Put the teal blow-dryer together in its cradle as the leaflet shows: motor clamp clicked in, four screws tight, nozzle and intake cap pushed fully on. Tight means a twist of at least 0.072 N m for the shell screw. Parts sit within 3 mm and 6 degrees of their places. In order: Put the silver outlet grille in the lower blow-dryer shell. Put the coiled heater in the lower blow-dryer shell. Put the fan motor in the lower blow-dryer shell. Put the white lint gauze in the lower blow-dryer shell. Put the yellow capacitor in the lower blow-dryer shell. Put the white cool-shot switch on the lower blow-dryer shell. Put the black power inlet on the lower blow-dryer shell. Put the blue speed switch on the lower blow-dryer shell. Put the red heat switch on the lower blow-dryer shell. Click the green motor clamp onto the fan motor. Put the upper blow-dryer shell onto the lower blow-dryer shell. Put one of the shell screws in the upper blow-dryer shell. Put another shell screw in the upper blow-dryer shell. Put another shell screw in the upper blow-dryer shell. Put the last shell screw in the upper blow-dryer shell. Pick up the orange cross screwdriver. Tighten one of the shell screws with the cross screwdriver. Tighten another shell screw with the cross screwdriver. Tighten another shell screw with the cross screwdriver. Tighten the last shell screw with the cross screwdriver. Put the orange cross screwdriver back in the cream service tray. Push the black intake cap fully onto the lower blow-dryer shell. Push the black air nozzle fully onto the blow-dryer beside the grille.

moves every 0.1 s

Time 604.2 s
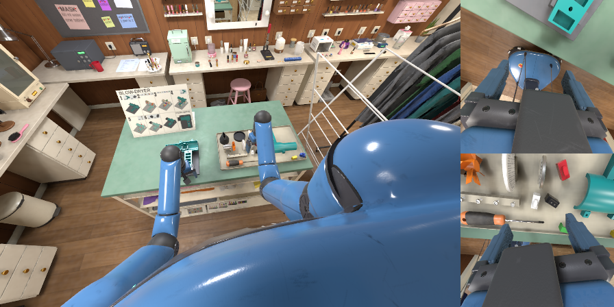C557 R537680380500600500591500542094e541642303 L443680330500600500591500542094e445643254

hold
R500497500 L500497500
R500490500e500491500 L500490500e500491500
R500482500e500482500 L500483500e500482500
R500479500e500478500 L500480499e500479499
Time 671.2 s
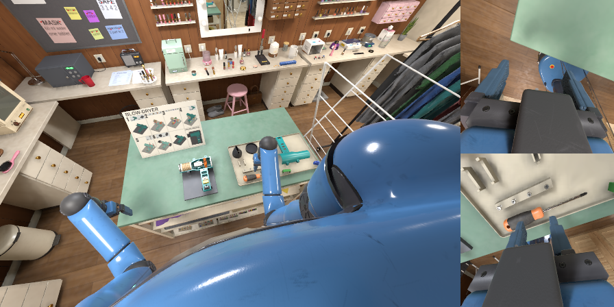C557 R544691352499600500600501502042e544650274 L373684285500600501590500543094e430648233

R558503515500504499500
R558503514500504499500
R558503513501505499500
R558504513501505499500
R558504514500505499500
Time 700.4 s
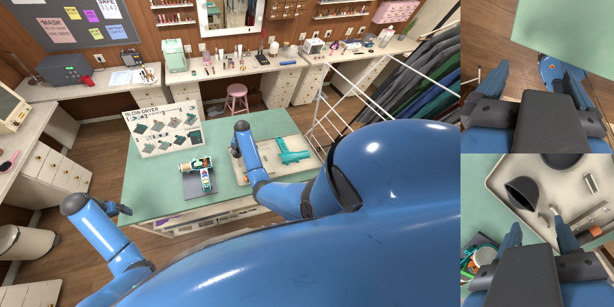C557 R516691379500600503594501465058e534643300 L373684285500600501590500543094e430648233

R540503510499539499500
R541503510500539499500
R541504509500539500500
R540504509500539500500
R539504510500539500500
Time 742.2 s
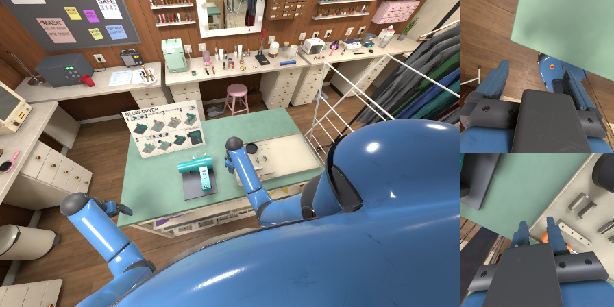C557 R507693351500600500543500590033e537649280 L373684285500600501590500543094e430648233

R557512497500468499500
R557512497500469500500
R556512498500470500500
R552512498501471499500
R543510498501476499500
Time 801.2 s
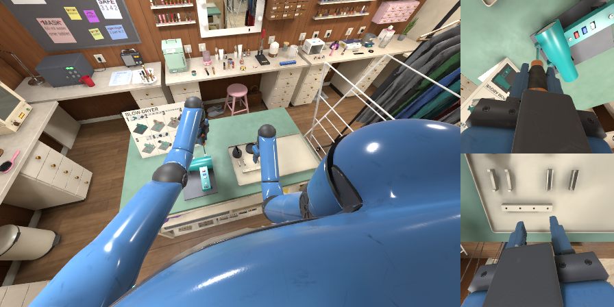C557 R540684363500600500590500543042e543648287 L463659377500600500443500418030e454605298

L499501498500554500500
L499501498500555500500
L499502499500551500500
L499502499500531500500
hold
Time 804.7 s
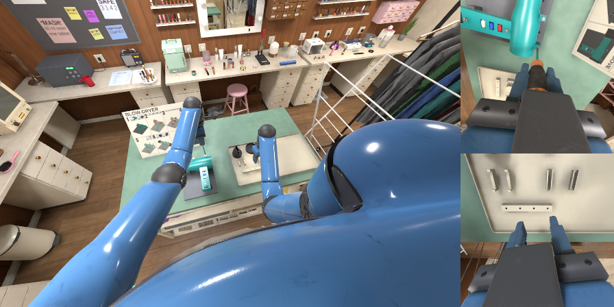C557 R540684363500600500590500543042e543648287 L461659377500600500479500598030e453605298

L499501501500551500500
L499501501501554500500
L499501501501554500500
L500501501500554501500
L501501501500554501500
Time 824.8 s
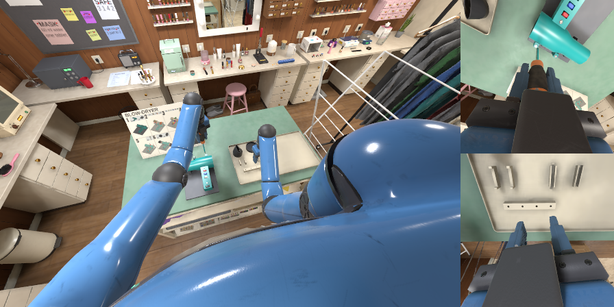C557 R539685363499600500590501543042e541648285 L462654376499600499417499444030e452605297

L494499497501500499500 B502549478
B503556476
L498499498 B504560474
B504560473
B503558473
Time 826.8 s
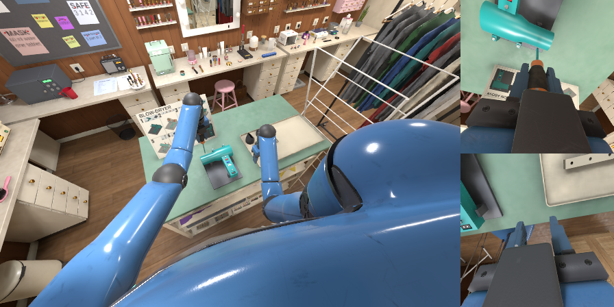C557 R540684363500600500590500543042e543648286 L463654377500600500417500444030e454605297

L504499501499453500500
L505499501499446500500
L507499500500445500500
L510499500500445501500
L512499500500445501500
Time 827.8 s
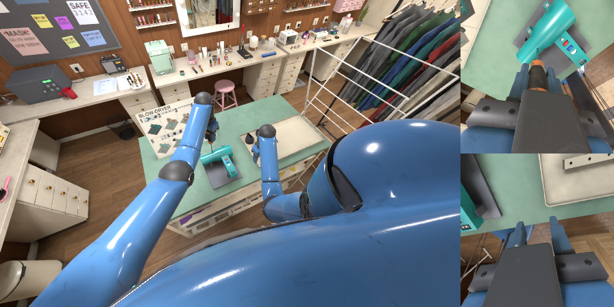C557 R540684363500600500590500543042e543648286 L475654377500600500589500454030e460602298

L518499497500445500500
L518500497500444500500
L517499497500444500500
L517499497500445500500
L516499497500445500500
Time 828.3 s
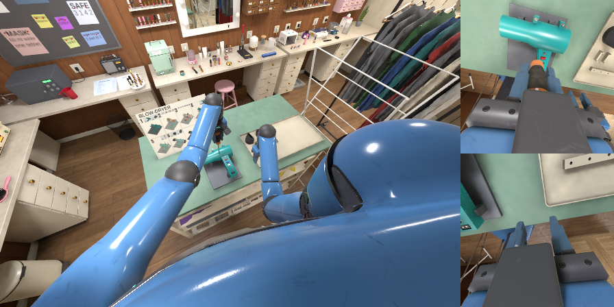C557 R540684363500600500590500543042e543648286 L484654375500600500583500555030e465601298

L514499497500445500500
L512499497500445500500
L510499497500444500500
L509500497500444500500
L507503498500445500500
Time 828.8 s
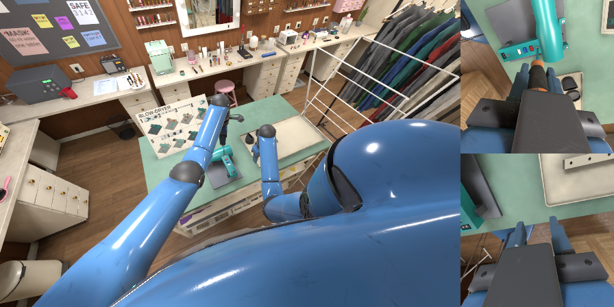C557 R540684363500600500590500543042e543648286 L491654374500600500491500600030e468601297

L504505498500445501500
L502506498500444501500
L501507499500448500500
L500504499500468500500
hold
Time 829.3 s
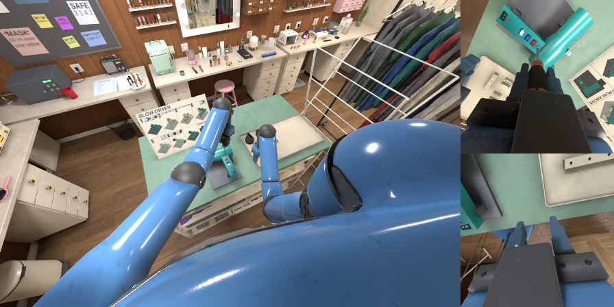C557 R540684363500600500590500543042e543648286 L492657373500600500416500554030e469601297

hold
L500499500500500500500
hold
hold
L500500499
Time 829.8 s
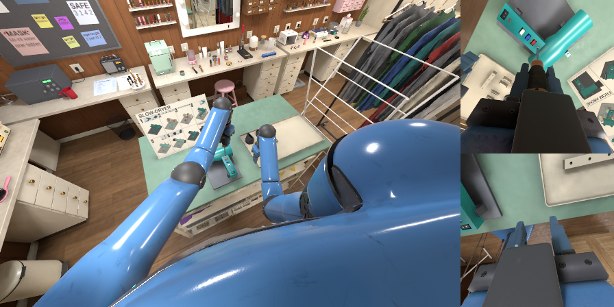C557 R540684363500600500590500543042e543648286 L492657373500600500415500553030e469601297

L500502499
L500504499
L500504499500503500500
L500503499500522499500
L499502499500543499500
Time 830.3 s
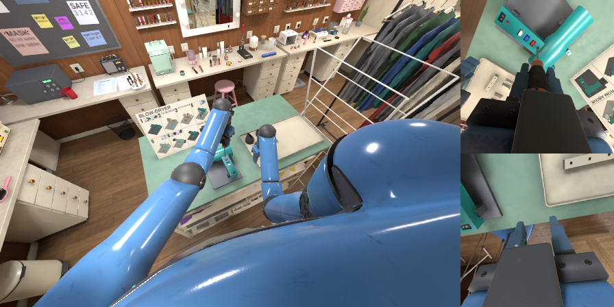C557 R540684363500600500590500543042e543648286 L492659373500600500424499565030e469602296

L499502500500552499500
L499502501499554500500
L500502501499554500500
L500502501500553500500
L500501501500553499500
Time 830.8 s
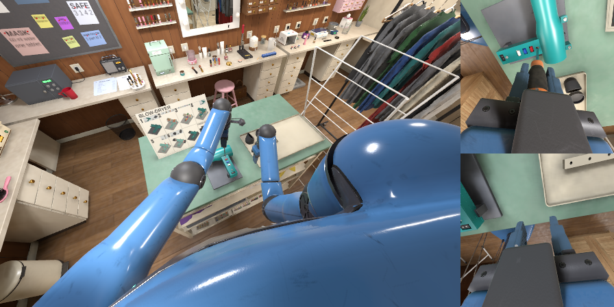C557 R540684363500600500590500543042e543648286 L492659374500600500515500599030e469601297

L500501501500554499500
L501502501500554499500
L501502501500553500500
L502502501500553500500
L502502501500553500500
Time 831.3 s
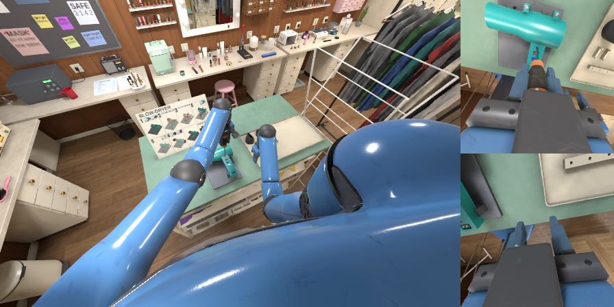C557 R540684363500600500590500543042e543648287 L492659374500600500592501538030e469599298

L502502501500553499500
L501502501500553499500
L502502500500554499500
L502502500501554499500
L502502500501553499500
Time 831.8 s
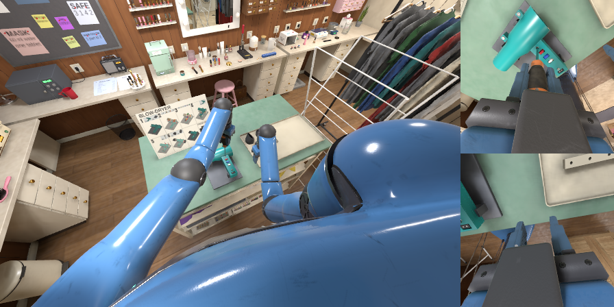C557 R540684363500600500590500543042e543648287 L493659374499600500580500440030e470599298

L502502500500553499500
L502502499500553499500
L502502499500553499500
L502502499500554499500
L501502498500554499500
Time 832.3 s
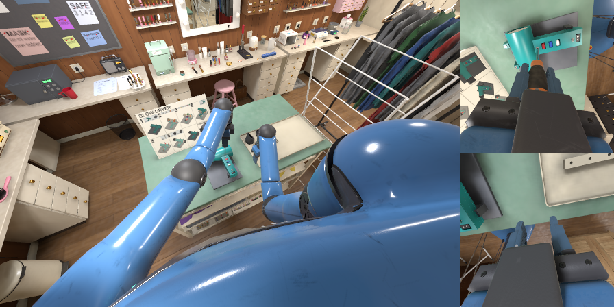C557 R540684363500600500590500543042e543648287 L493659374499600500491500400030e470599298

L501502498500553499500
L501502498500553499500
L500502498500553498500
L500502499500553498500
L500502499499553499500
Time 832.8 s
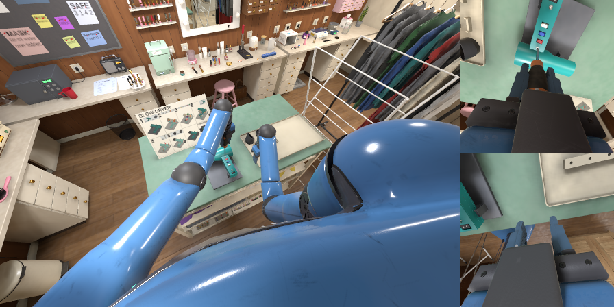C557 R540684363500600500590500543042e543648287 L493659373499600500410500456030e470601297

L500502499500550499500
L501502499500531499500
L501502499
hold
L501502499499500499500
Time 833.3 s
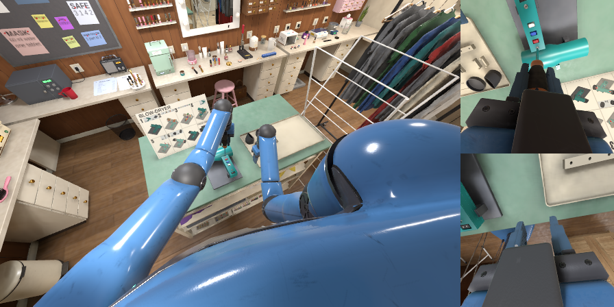C557 R540684363500600500590500543042e543648287 L492659373499600501400499503030e470602296

hold
hold
L501499499500496499500
L501496499500490499500
L501496500499472499500
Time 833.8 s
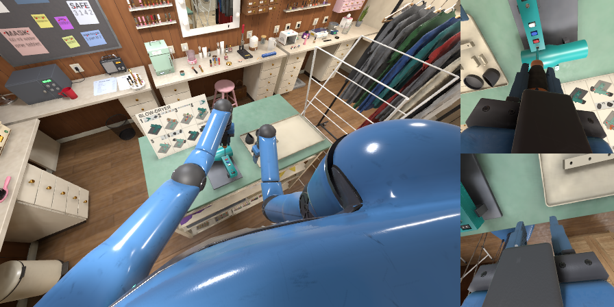C557 R540684363500600500590500543042e543648286 L493658373499600500400499496030e469602296

L502497500499454499500
L501499500500446500500
L501499501500445501500
L501499501500446501500
L500499501500446500500
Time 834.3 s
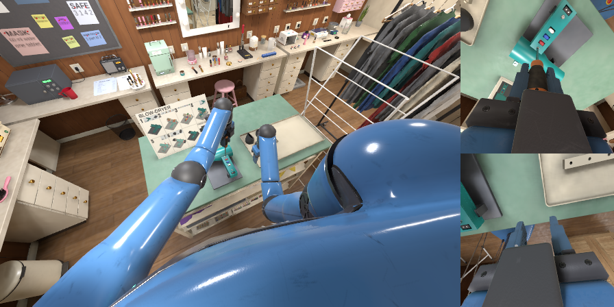C557 R540684363500600500590500543042e543648286 L493658373500600500448500415030e470600297

L500500502500445500500
L500499502500445500500
L500499501500445500500
L499500500500445500500
L498499500500445500500
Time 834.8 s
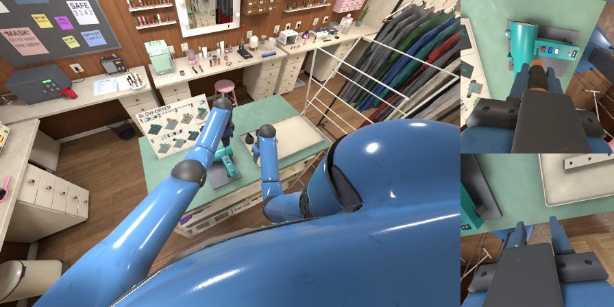C557 R540684363500600500590500543042e543648286 L493658374500600500558500418030e470600297

L498499500500446500500
L499500500499446500500
L499500500499445500500
L498499500500445500500
L498499500500445500500
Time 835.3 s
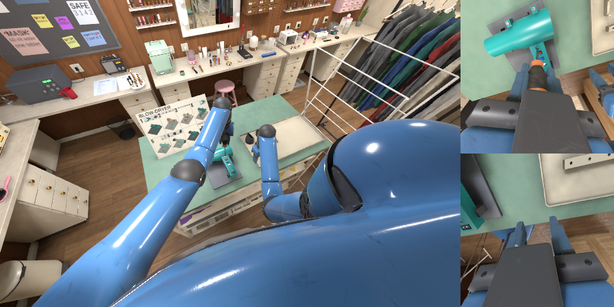C557 R540684363500600500590500543042e543648286 L492658374500600500600500499030e469599298

L499499499500445500500
L499499498500445500500
L499500498500446500500
L500500499500446500500
L500499499500445500500
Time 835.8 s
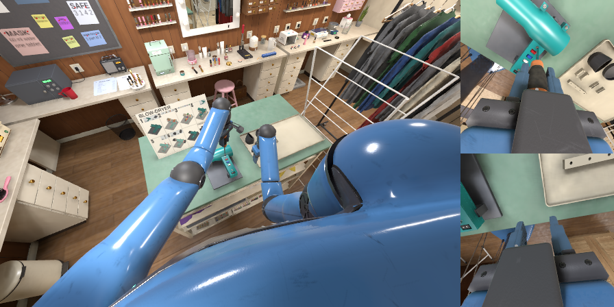C557 R540684363500600500590500543042e543648286 L492658374500600500541500591030e469601297

L500500498500446500500
L500502498499452500500
L500504498499464500500
L500503500500500500500
L500503500500537500500
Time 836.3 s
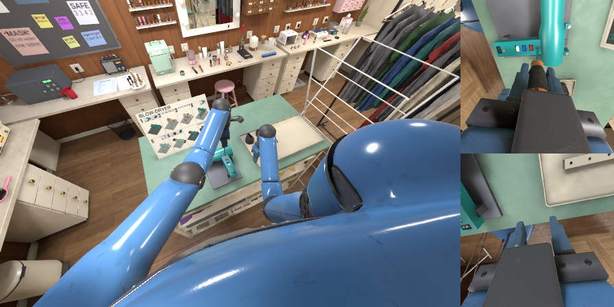C557 R540684363500600500590500543042e543648287 L492659374500600500489500599030e469601297

L500502501500552500500
L500502501500554500500
L500502501500555500500
L501502502500556500500
L501502501500555500500
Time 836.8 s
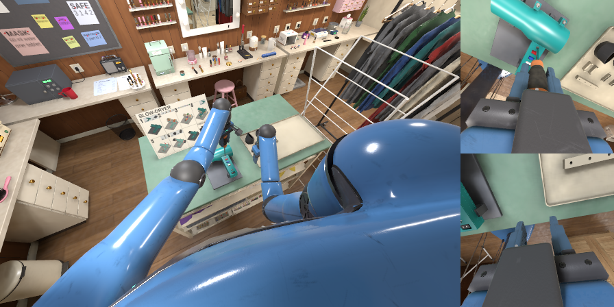C557 R540684363500600500590500543042e543648287 L492659374500600500579500562030e469599298

L501502501501555500500
L501502501501555499500
L501502501500555499500
L502502501500555500500
L502502500501555500500
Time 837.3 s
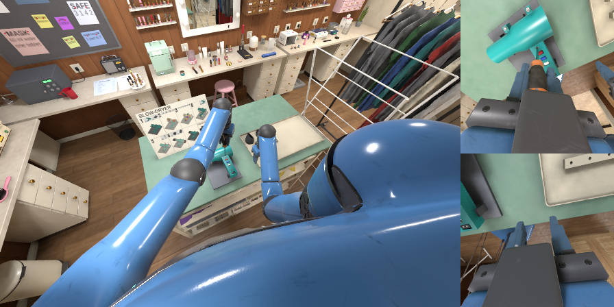C557 R540684363500600500590500543042e543648287 L493659374500600499593500463030e470598298

L502502500501555499500
L502502500500555499500
L502502500500555499500
L502502499500555499500
L501502499501555499500
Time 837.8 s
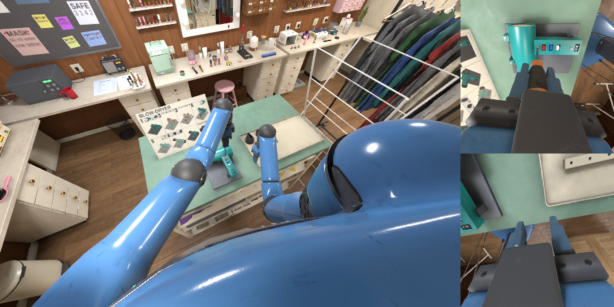C557 R540684363500600500590500543042e543648287 L493659374499600500515500401030e470599298

L501502499500555499500
L501502499500555499500
L501502498500555499500
L500502498500555499500
L500502498500555499500
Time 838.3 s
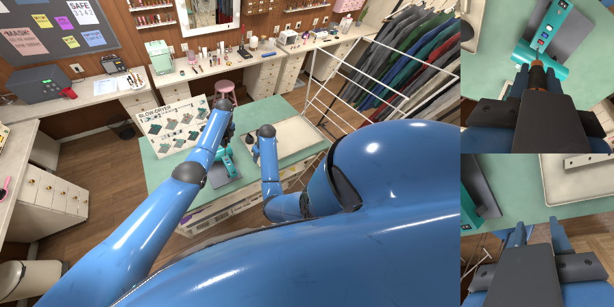C557 R540684363500600500590500543042e543648286 L493659373499600500416499446030e470601297

L499502499500555499500
L499502499500552499500
L500502499499532499500
L500502500499511499500
hold
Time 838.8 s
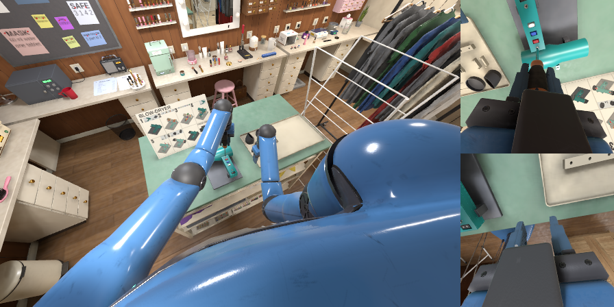C557 R540684363500600500590500543042e543648287 L493659373499600500400499502030e470601297

hold
L501499499500497499500
L501496499500491499500
L502496500500473500500
L502497500500454500500
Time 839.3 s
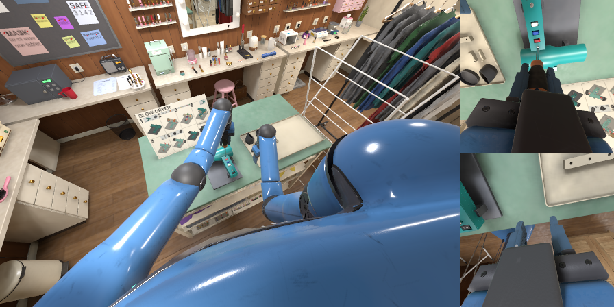C557 R540684363500600500590500543042e543648286 L493658373500600500402500482030e470602296

L501499500500446500500
L500499501500446500500
L500499501500446500500
L500499501500445500500
L500500501499445500500
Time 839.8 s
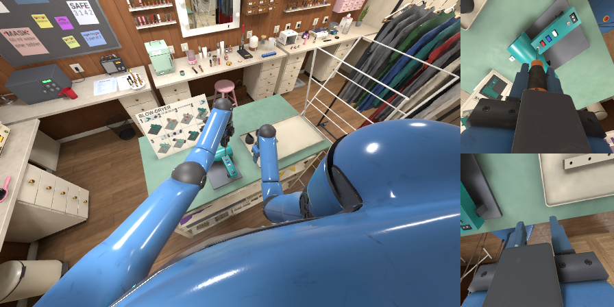C557 R540684363500600500590500543042e543648286 L493658373500600500467500406030e470601297

L500499502499445500500
L500499502500445500500
L499500500500445500500
L499499500500445500500
L499499500500446500500
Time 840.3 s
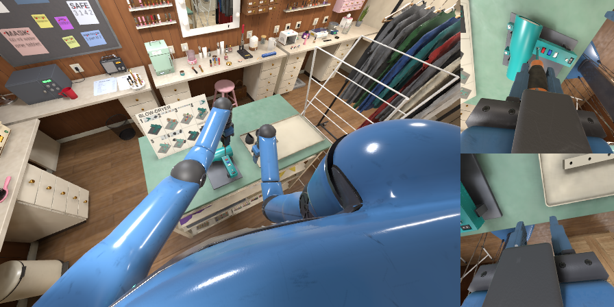C557 R540684363500600500590500543042e543648286 L493658374500600500566500425030e469599297

L498500500500446501500
L498500500499445500500
L499499500500445500500
L499499500500445500500
L499500499500445500500
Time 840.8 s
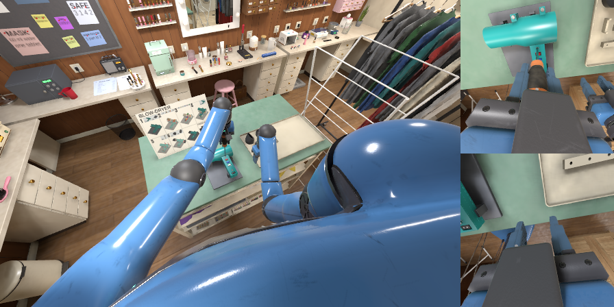C557 R540684363500600500590500543042e543648286 L492658374500600500598500520030e469599298

L498499498500445500500
L499499498500445500500
L500500498500445500500
L500499499500446500500
L500500499500447500500
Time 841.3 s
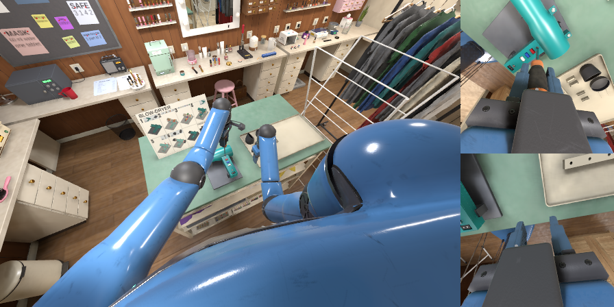C557 R540684363500600500590500543042e543648286 L492658374500600500531500595030e469601297

L500502498500452500500
L500504498500464500500
L500503500500500500500
L499502501500536500500
L499502501500552500500
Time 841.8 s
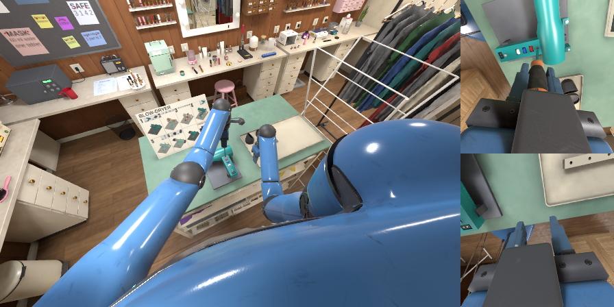C556 R540684363500600500590500543042e543648287 L492659374500600500507500600030e469601297

L500502501500555500500
L500502502500555500500
L500502502501554500500
L501502501501554500500
L501502501501555500500
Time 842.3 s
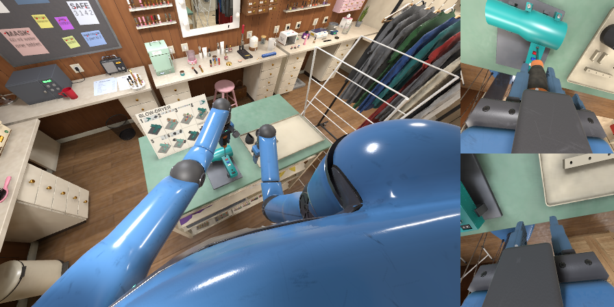C556 R540684363500600500590500543042e543648287 L492659374501600500590500544030e469599298

L501502501501555500500
L501502501501555500500
L502502501501555500500
L502502501501555500500
L502502501501555500500
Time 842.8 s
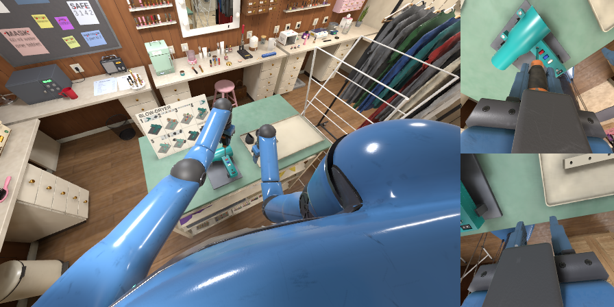C556 R540684363500600500590500543042e543648287 L493659374500600500583500444030e470599298

L501502500501554500500
L501502500501554499500
L501502500500555499500
L501502499501555500500
L501502499501554499500
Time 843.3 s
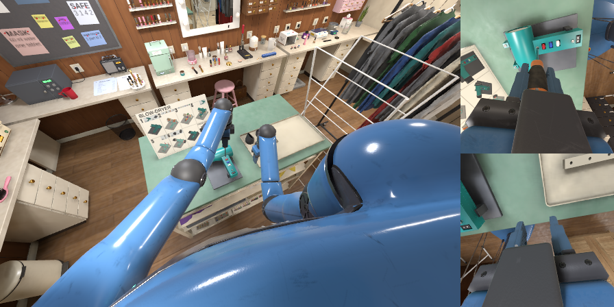C557 R540684363500600500590500543042e543648287 L493659374499600500483500401030e470600297

L501502499500554499500
L500502499500555499500
L500502499500555499500
L500502499500555499500
L500502498501555499500
